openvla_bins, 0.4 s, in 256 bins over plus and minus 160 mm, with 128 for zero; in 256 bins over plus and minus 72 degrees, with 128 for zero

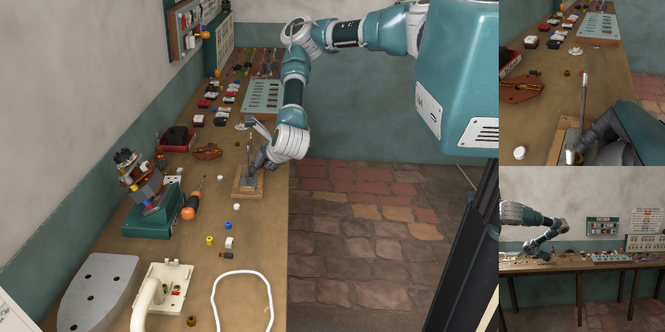R 4 14 1033, -53 66 54, 26 -48 84, 4, tips 15 33 124, 16 59 126, 7 45 63, -10 43 56, -22 42 51. Base. Camera 1375, 0 -86 -51

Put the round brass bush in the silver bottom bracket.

128 127 128 128 128 128 23 128 123 129 127 133 129 128 128 128 128 127 128 128 128 128 128 128 128
